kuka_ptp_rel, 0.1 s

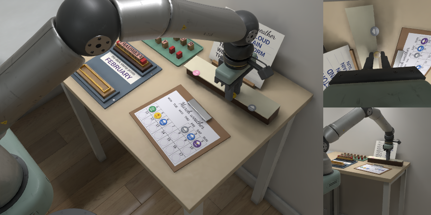R joints 27 53 15 71 -14 58 -103, 650 -205 837, 0 0 -100, -100 -4 0, 21. Torso joints 470. Camera 152 -555 1548, 36 50 -79, 74 -67 -9

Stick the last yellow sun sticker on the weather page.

PTP_REL {A1 0.12, A2 -0.83, A3 0.09, A4 0.79, A5 0.09, A6 0.06, A7 0.05}
GRIP(19.0)
